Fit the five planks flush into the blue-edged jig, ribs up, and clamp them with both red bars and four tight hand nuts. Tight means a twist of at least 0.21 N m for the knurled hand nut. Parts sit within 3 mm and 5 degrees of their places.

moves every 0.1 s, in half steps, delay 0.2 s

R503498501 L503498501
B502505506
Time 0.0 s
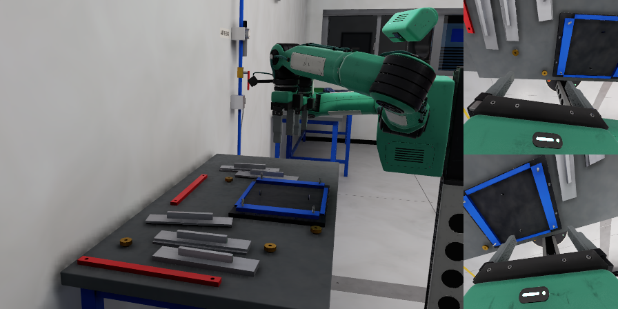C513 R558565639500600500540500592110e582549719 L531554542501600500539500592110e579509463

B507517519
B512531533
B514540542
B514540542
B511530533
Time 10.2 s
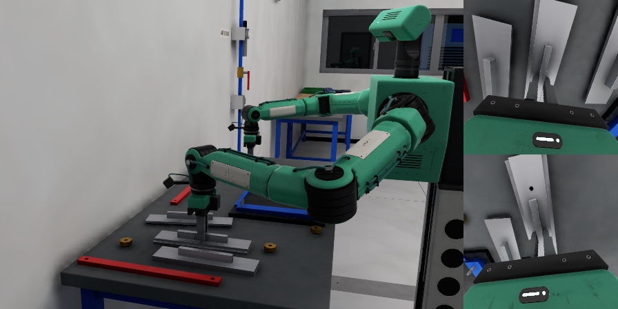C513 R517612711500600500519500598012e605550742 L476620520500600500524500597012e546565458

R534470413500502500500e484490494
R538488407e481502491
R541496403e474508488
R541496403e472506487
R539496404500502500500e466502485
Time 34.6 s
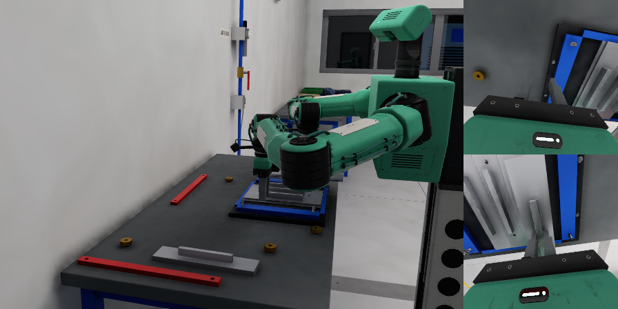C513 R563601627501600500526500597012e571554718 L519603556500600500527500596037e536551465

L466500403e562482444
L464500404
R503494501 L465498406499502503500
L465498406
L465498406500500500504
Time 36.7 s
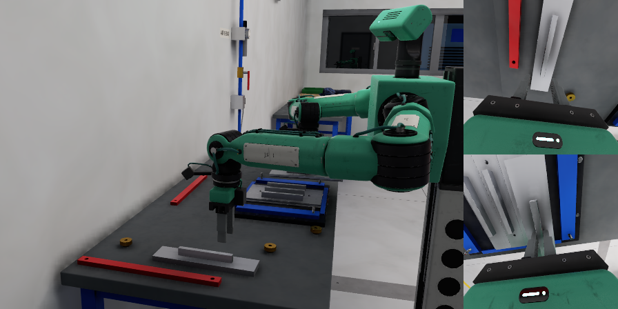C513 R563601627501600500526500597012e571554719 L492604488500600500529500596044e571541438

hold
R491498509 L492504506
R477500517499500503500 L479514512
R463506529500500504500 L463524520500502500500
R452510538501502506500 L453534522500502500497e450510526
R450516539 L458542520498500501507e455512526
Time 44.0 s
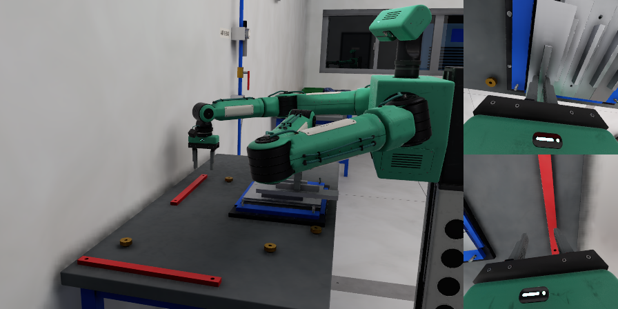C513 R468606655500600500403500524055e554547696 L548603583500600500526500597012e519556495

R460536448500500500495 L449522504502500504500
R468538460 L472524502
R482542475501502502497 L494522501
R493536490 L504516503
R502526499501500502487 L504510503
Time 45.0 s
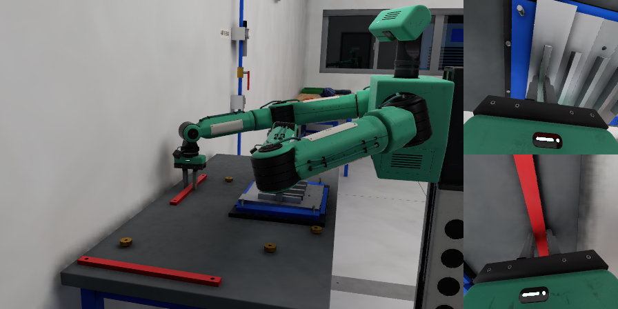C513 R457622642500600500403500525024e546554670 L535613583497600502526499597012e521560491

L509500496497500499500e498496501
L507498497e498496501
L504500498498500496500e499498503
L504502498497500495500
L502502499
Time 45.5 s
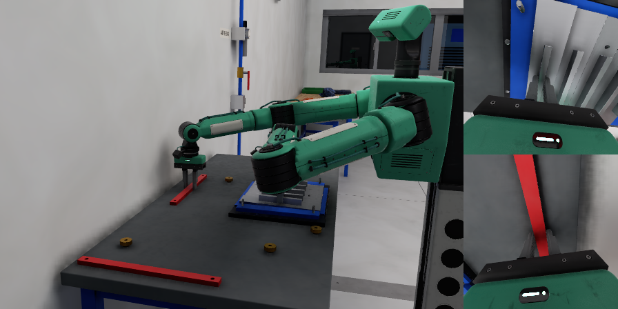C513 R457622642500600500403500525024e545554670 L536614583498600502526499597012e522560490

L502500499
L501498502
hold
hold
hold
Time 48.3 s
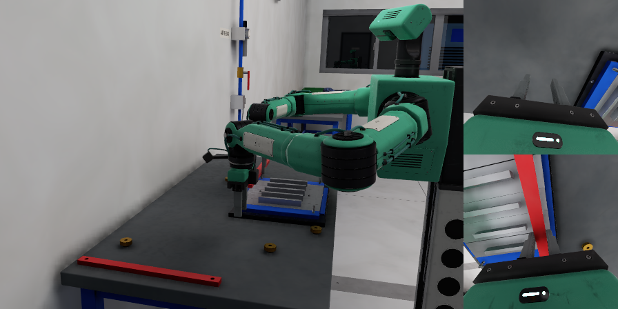C513 R524603632499600500403499526024e566548714 L500604526501600500527499596045e551545449

R601496485 L447498410
R604496486 L446498408e512488492
R604498486 L446500408498502501504
R596496488 L447498410
R585496489 L447500412
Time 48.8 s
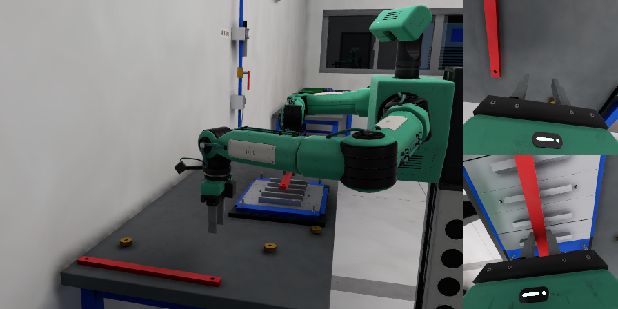C513 R554603628499600500403499526024e571550719 L483604497500600500527500596052e560543444

R566496491 L447500416
R546498494 L453500425498500501503
R523496498 L465500444
R509496500 L478498464
L491496485
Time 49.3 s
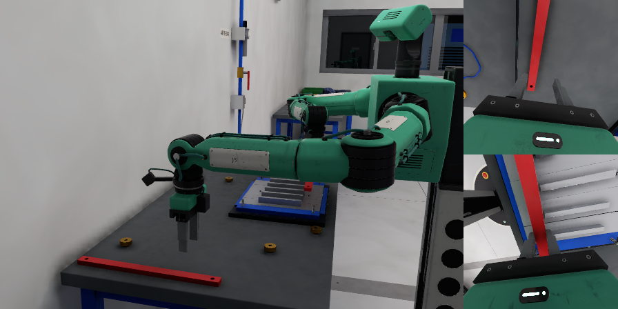C513 R569604626499600500403499526024e570552719 L470605477500600500528500596055e558544444

hold
hold
L503498501
hold
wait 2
R503496501
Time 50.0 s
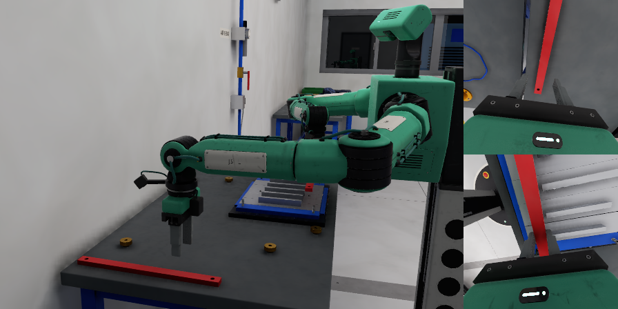C513 R569604626500600500403500526024e570552718 L468605473500600499528500596055e557544445

hold
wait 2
R503494488 L492502506
R503496470 L476508511
R503496450 L458518515
R502496435 L445526519503500501500e444510542
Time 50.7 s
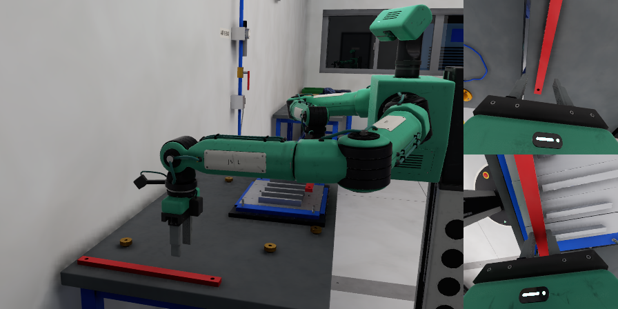C513 R569604624499600500403500526024e567553715 L466606474500600500528500596055e555545447

R503496428500500500500 L436532524
R504498429 L432532525501500502496
R505504449500500500500 L447538523
R505510473 L466540516498500501496
R505510491 L486534509
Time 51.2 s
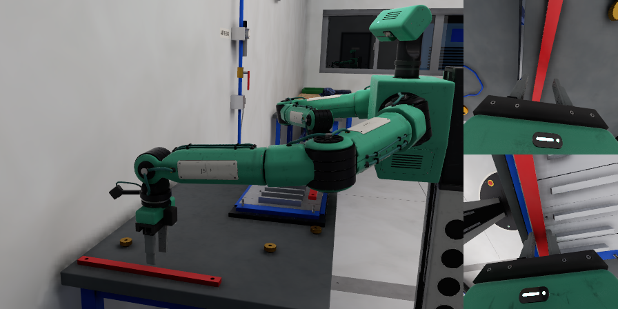C513 R569605606500600501403500526024e555556695 L450615479500600501528499596051e540549460

R504506500 L497526504499500503487
R504506503 L502512499
R503506501 L504502500500500500466
R503508501
R501510502
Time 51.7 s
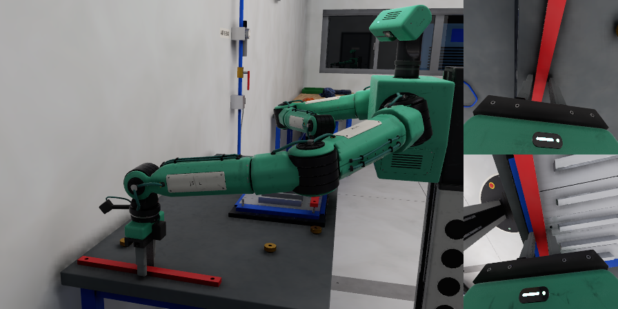C513 R569609604500600501403500526024e555558694 L446623481500600500528500596034e537552463

R501512502
R503510501
R504504503500500500500
hold
R503494501
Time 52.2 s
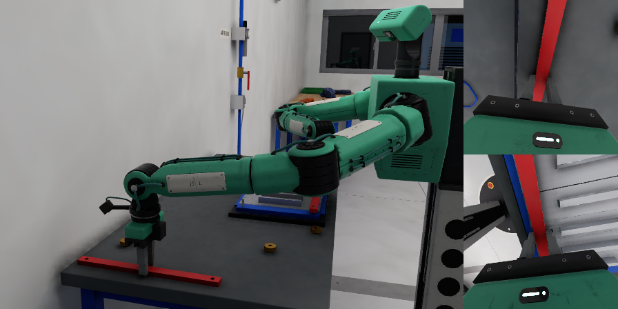C513 R569613604500600501403500526024e555561694 L446623481500600500528500596024e537552463

hold
L504494503
R503500501 L504480503
R503504501 L504460503
R504502503 L504428505501502502500
R504502503500500500515 L511406515501506502500
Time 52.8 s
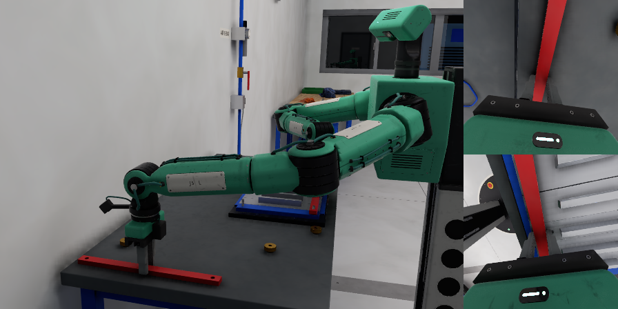C513 R569615603500600501404500526024e555561694 L446621481500600500528499596024e538552463

R504502503500500500505 L530418541498516501500e509472487
R497498504 L548446570498526501500e514478482
R494484505 L555474584500532500500
R498466505500498500503 L560488589500536500500
R487448515501490502500 L562492590500536500500
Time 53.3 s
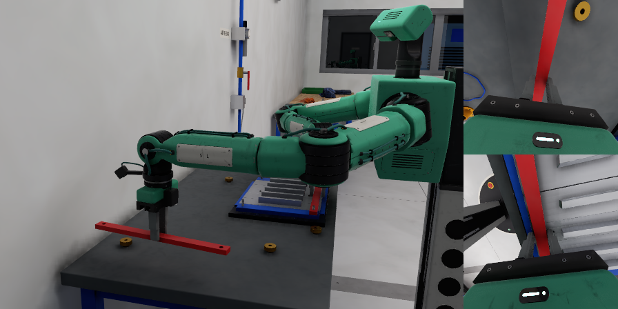C513 R569614604501600500404501526029e556561695 L455605494500600500545500589024e542546457

R471442527501478502503 L563492592500536500500
R446458545500464500500 L563492592500536500500
R427482561500454500504 L563492592500536500500e491498509
R419498567500450500500 L561492593500536500500e486498513
R419502567500448500504 L561492593500536500500e479502521
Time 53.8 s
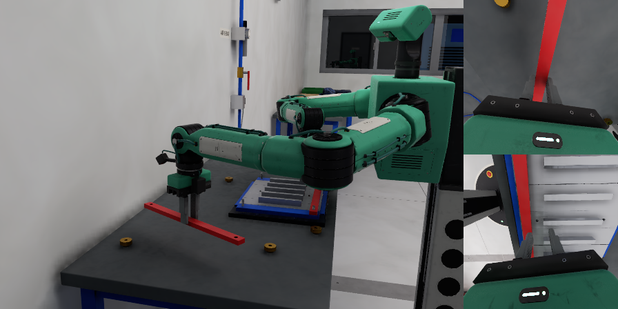C513 R557603613500600501400500501038e559551705 L472605518499600500573500569024e543546457

R420504564500446500500 L562496590500536500500e476504524
R420504564499446503503 L562494590500534500500
R420504564499446503500 L562494590500534500500
R419504567501446502504e519488522 L562494590500536500500
R419504567501448502500e515488517 L562494590500536500500
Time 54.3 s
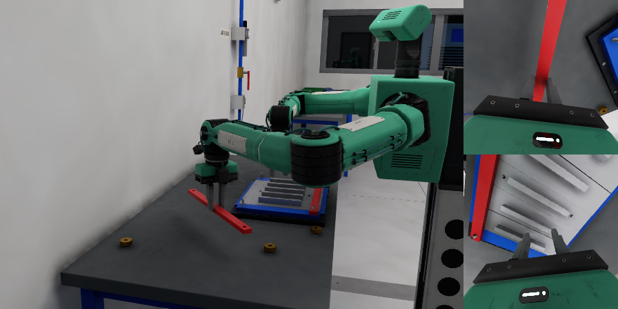C513 R536604629501600500410501457045e567548716 L486605540499600500590501544024e538547461

R420504564501448502503e510492513 L562494590500536500500
R420504564500446500500e505498506 L562494590500536500500
R418502565500446500504e501498502 L561492591500534500500
R420502564499448503500e496496497 L561494588500534500500
R420504564499448503503e492494493 L561494586500536500500
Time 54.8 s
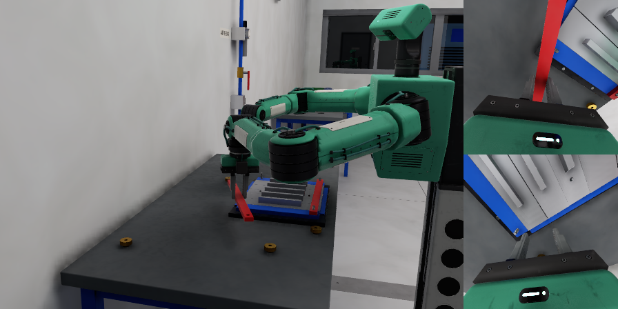C513 R513606648501600500443501418056e571545720 L503605565499600500599501510024e529549473

R424502560501450502500 L557494584500534500500
R432502552501454502500 L551494575500530500500
R450500539501466502500 L540494556502522499500
R468500526501478502500 L529494537502514499500
R485498509501488502500 L517494516500506500500
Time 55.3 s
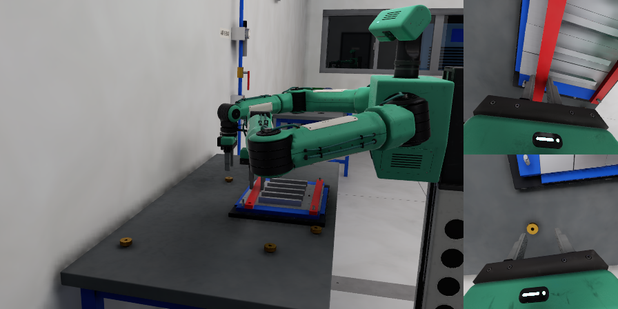C513 R492607664501600500485500401059e569544718 L518605587500600500598500479024e519552493

R496498500501496502504 L508494503500502500500
hold
hold
R504498500500500500497
hold
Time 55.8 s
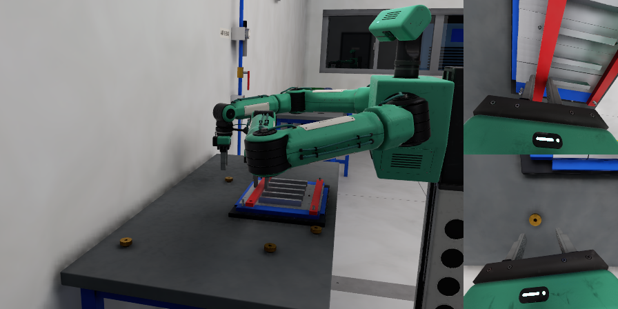C513 R489607667500600500492500400063e567545716 L520605591500600500597500474024e517552498

L502492499
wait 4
R502496499
hold
hold
R504498498
hold
hold
R511510504 L499494516
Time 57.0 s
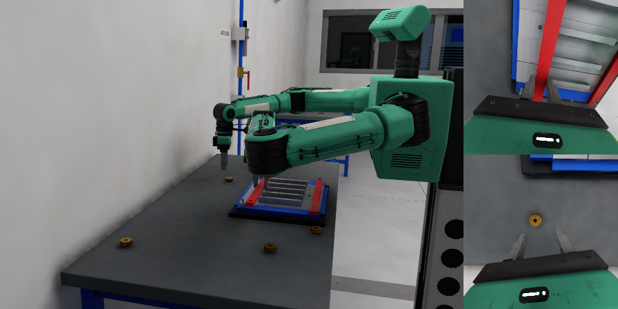C513 R489607666501600500492500400060e567545716 L520605591500600500597500474024e517552498

R519528507499500503497 L496494537
R525546510499500503507 L492494563498500501500e482498564
R523556511500500500495 L489494580e480496585
R514550507 L488494587e483494590
R507538501500500500489 L488496583500500500500
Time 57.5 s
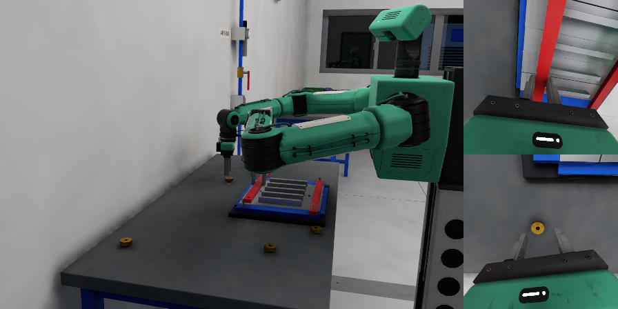C513 R493615668500600500492500400055e570548719 L519605601500600499597500475024e515552506

R504518498 L491502560
R504502498500500500476 L496508533
R503496496 L501510513501500502500
L503508501
L501506497
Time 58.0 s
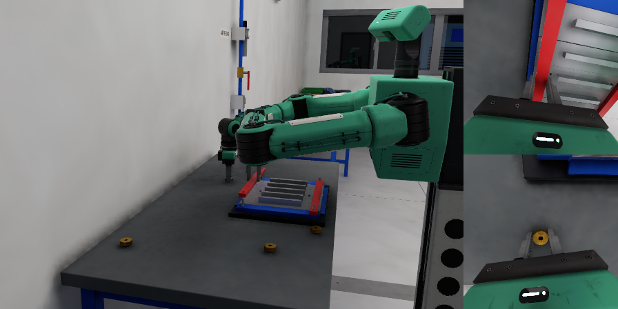C513 R494622669500600500492500400031e571552719 L516608618500600499597500475024e512553525

L501504497
L502506499
L502508499
L502512499
L501512497
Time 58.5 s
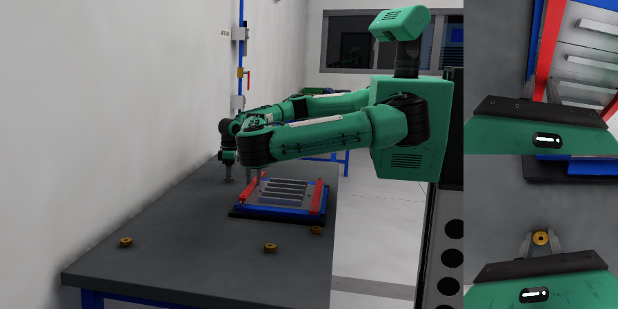C513 R494622669500600500492500400031e571552719 L516612618500600499597500475024e513555525

hold
hold
L504494498
hold
hold
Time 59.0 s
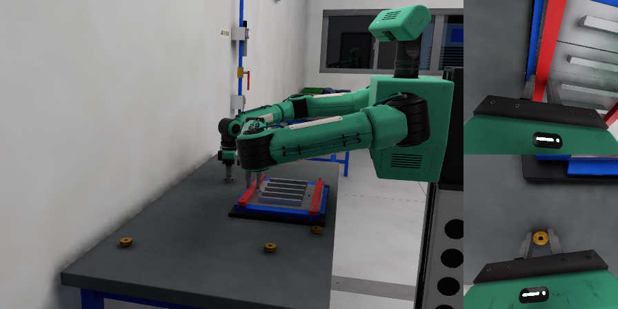C513 R494622669500600500492500400031e571552719 L516614617500600499597500475024e513557525

hold
L501492497
hold
L501492497
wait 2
R502482499 L504500498
R502464499 L503504496
R504444498 L503502496
R510432498500498500500e501464506 L501504497498500501514
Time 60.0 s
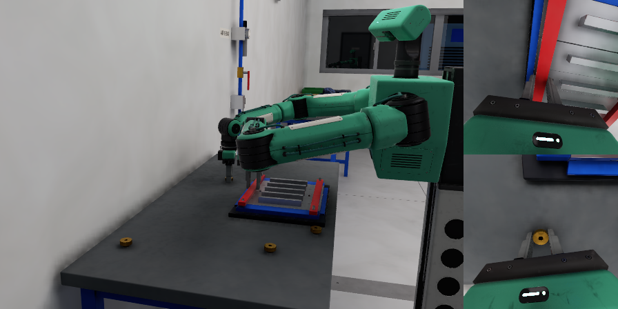C513 R494621669500600500492500400031e571551719 L516615617500600499597500475024e513557525

R533430491500484500500 L502504499498500501505
R559442485500470500500 L505500497
R580466482500462500500 L504488498
R592486479500456500500 L502470495
R595498477500454500500 L504450480500492500500
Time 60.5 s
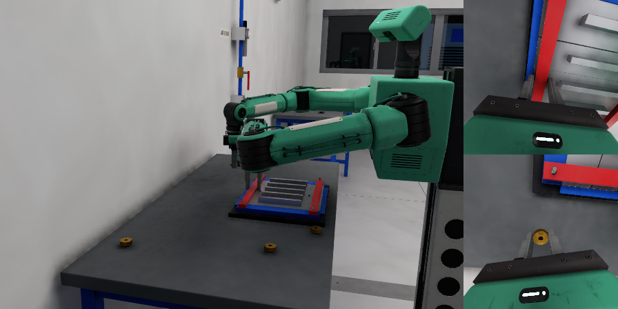C513 R503604667499600500508500400031e577543726 L516615617500600498597500475029e513557525

R595500477501454497500e534498526 L508440461500480500505e497470461
R588500476501458497500e527496520 L511456430500464500500e503478437
R577500479500462500500e524498518 L512480408501452502503e513496410
R559500483500472500500 L514496398502448499500e520502402
R539500488499482498500 L513502397502448499503e527504399
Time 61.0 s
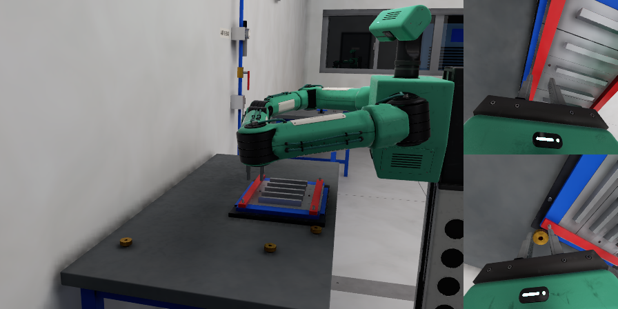C513 R526603661499600500544500410031e585542732 L517604609499600498600500490034e513552516

R520500495501490497500 L513504397500448500500
R508500498 L514504398500448500503
R502498499500500500500 L517504399500448500500
L516504397499448498503
L516504397499446498500
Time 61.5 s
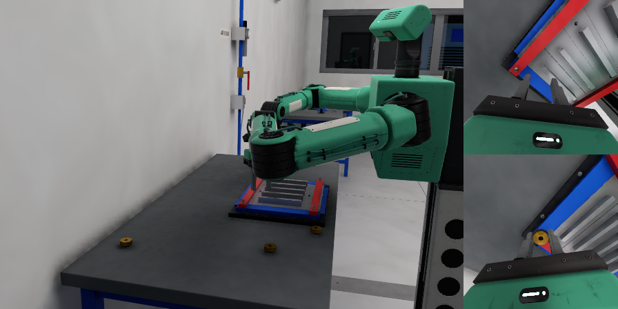C513 R535604659500600500558500419031e588542734 L520604581499600500592501539043e521553488

R502498499 L515502400500446500504
L515502400500448500500
L514502398500448500503e581480413
L515504400500448500500e585472418
L515504400500448500503
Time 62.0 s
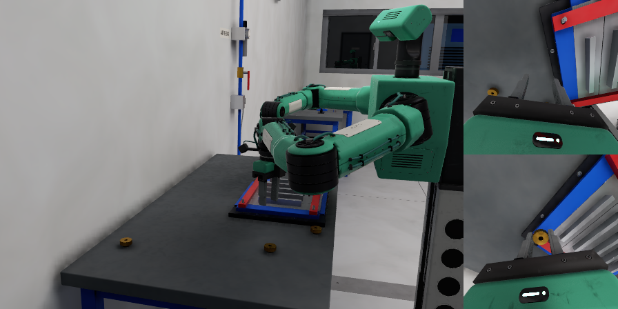C513 R534604659500600500558500419031e588542734 L524606550500600500557500582053e544550456

L515502400500448500500
L516502402500448500503
L514502407500452500500
L512502417500458500500
L509500438500468500500
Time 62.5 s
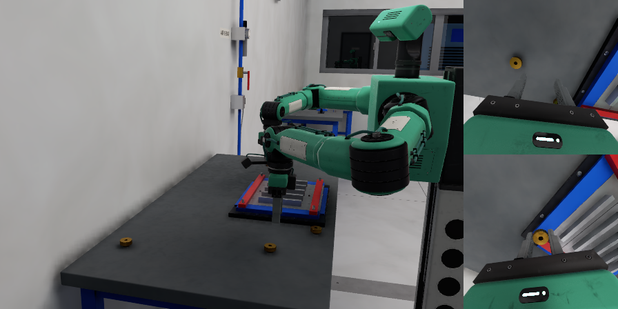C513 R534604659500600500558500419031e588542734 L527607524500600500514500599059e566544440

L507500459499478498500
L504498480499488498500
L502498495500496500504
hold
L503498501498500501497
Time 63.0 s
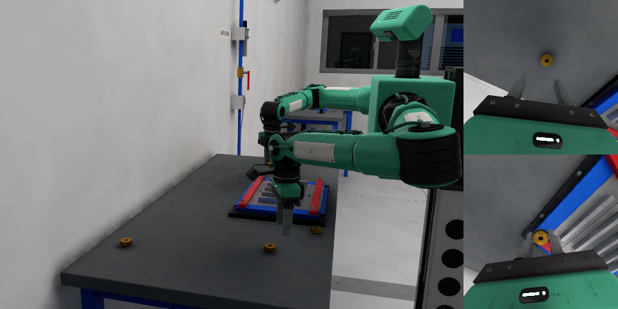C513 R534604659500600500558500419031e588542734 L529607509500600500487500599059e582538433

hold
hold
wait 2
L502498504
hold
hold
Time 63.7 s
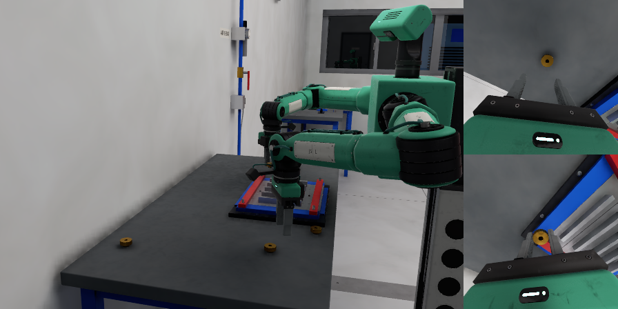C513 R534604659500600500558500419031e588542734 L529607509500600500487500599060e581538433

hold
L495506503
L485516505
R501500502 L475528507502502499500
L470538507502502499495
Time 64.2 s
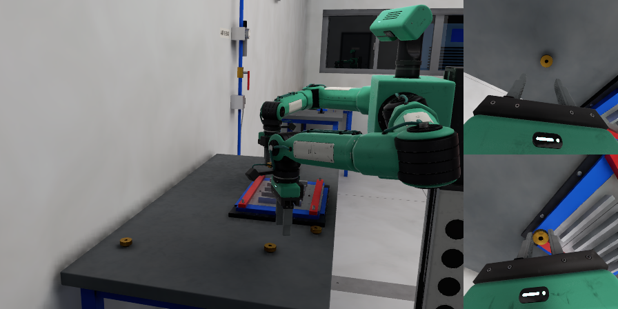C513 R534604659500600500558500419031e588542734 L529608510500600500487500599060e581539434

L477542507
L485542505501500502497
L495534503
L501524502
L503514501
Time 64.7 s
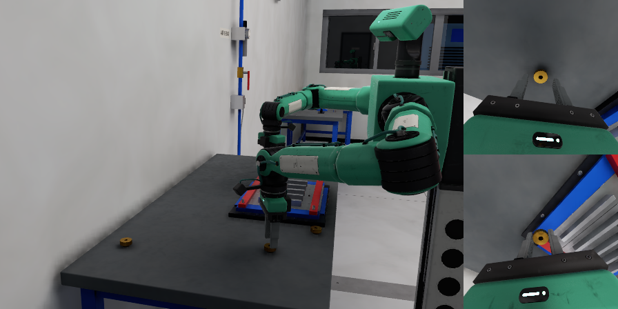C513 R534604659500600500558500419031e588542734 L522619511501600501488499599052e574543436

R503498501
hold
L503496501498500501489
hold
L503498501500500500500
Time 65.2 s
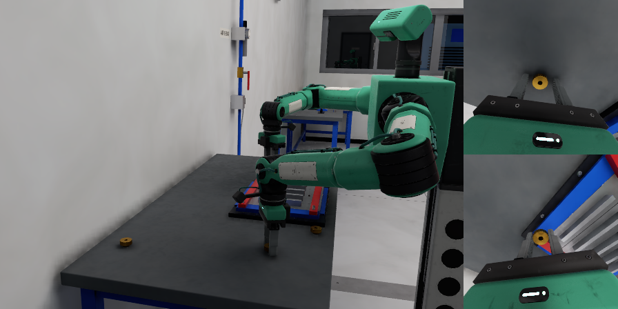C513 R534604659500600500558500419031e588542734 L522623511500600501488499599052e573544437

L502498499
hold
hold
L501498502500500500476
hold
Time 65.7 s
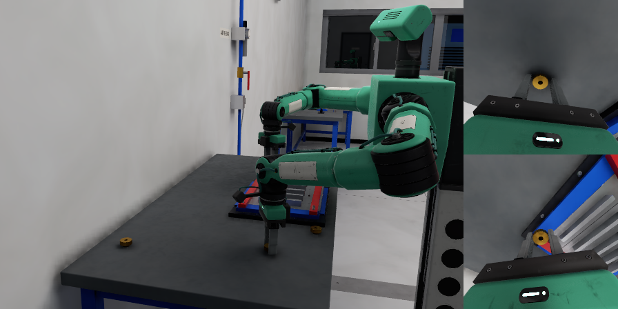C513 R534604659500600500558500419031e588542734 L522622511500600500488500599041e573544437

hold
L503498501
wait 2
L503482501
L503462501
L502438504500498500500
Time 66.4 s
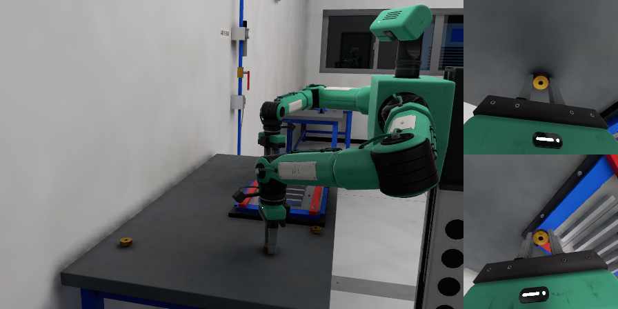C513 R534604659500600500558500419031e588542734 L522622511500600500488500599031e573544437

L500424513500492500500
L491432542500476500500
L481452573500460500500e424514536
L473476592499448498500
L470490600500444500500
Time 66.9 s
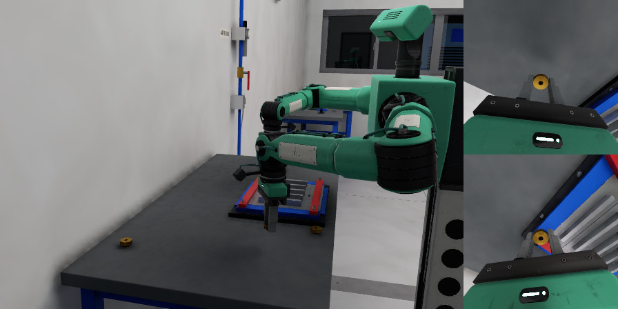C513 R535604659500600500558500419031e588542734 L520607515500600501479499598031e571542437

L473498601500442500500
L474498599501442502500
L474498599501442502500
L474500599501444502500e422518583
L475500593500446500500e431516583
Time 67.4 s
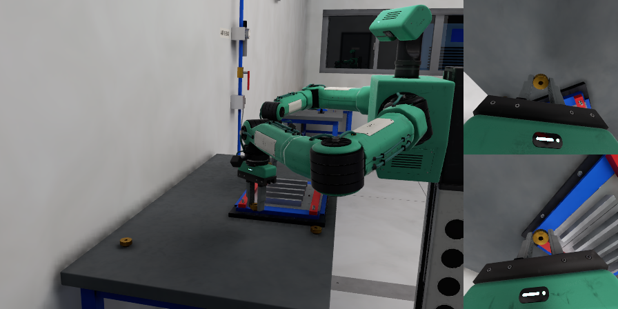C513 R534604659500600500558500419031e588542734 L511604545500600500428500570031e540551460

L477498584502452499500e445514575
L483498563503464501500
L491498542501476502500
L496498520501486502500
L500498504
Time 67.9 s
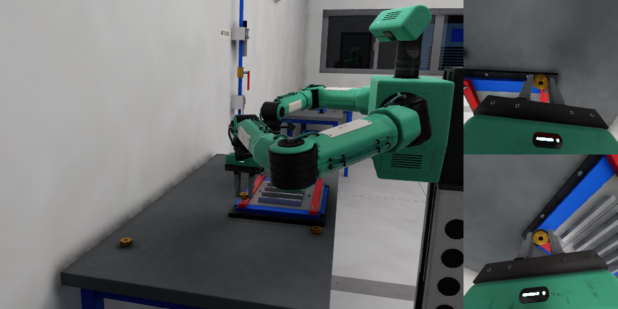C513 R534604659500600500558500419031e588542734 L505605567500600500406500533031e527554477

hold
hold
hold
hold
R492498497 L502498510
R480500494 L504500522
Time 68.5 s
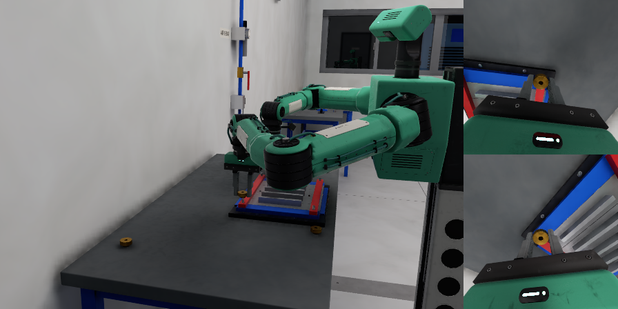C513 R534604659500600500558500419031e588542734 L505605568500600500404500529031e527554478

R470502492 L504502536
R464504490 L504504542
R472508493 L505510533
R485512496 L504514518
R495512498 L505512506
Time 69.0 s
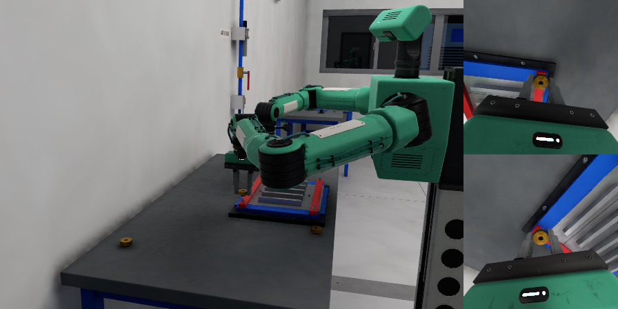C513 R528605658500600500558500419031e584543731 L505606576500600500404500529031e523556484

R501510497 L504510503
R502510499 L503510501
R502512499 L502510499
R502512499 L502510499
R502510499500508500500 L502510499499508498500
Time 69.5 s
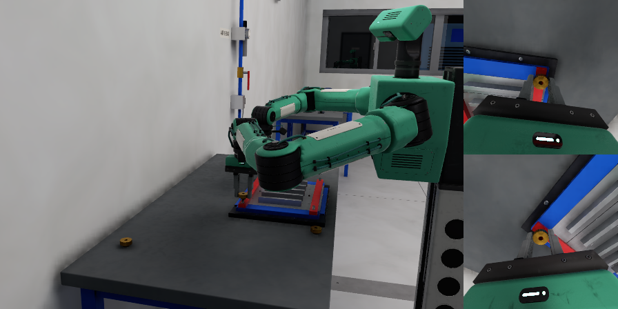C513 R526608657500600500558500419031e582545730 L506610578500600500404500529031e523558487

R500506500500548500500 L502506499499548498500e497494504
R500502500501592502500 L502504499500590500500
R501502502500610500500e499506498 L502504499498610501500
R501500502500614500500 L502504499498614501500
R501500502500616500500 L502504499500612500500e496486502
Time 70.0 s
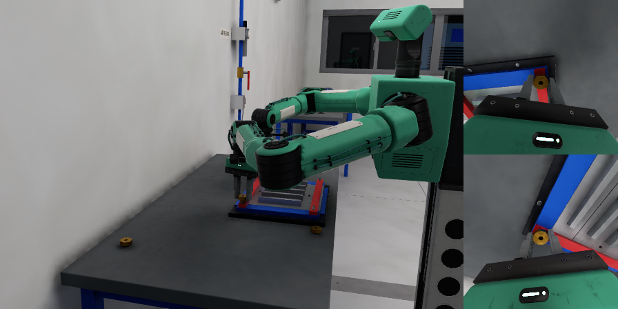C513 R526611657500600500526500403031e582547730 L505611578500600500421500561031e523557487

R501500502500616500500 L502504499500612500500
R501500502500614500500 L502504499498614501500
R503500501500614500500e499506498 L502504499498614501500
R503500501500614500500 L502504499498614501500
R503500501500614500500 L502504499498614501500e496490506
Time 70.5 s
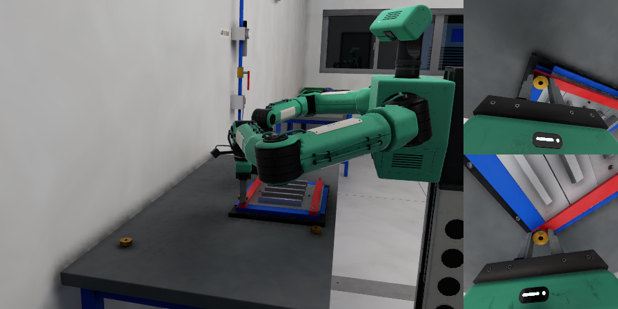C513 R526611657500600500426500432031e583550730 L505611578500600500515500599031e522554486

R503500501500614500500 L503504501498614501500
R503500501498614501500 L503504501500614500500e496490506
R502500499498614501500 L503504501500614500500
R502500499500614500500 L503504501500612500500
R502500499500614500500e498510496 L503504501500612500500e496490502
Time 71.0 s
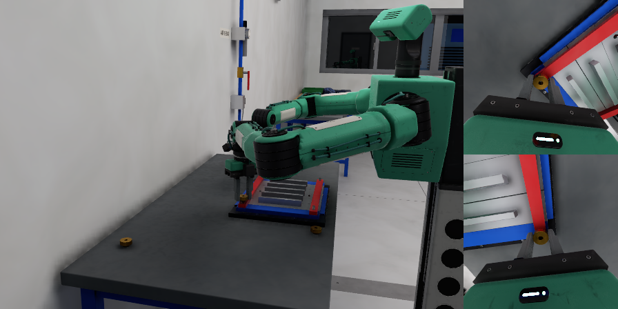C513 R526611657500600500410500544031e584553730 L505611578500600500597500523031e521550487

R504500498500614500500 L503504501500614500500
R502500499500614500500 L503504501500614500500
R502500499498614501500e501512497 L503504501501614502500e497492504
R502500499498614501500 L504504500501614502500
R501500497498612501500 L504504500500614500500
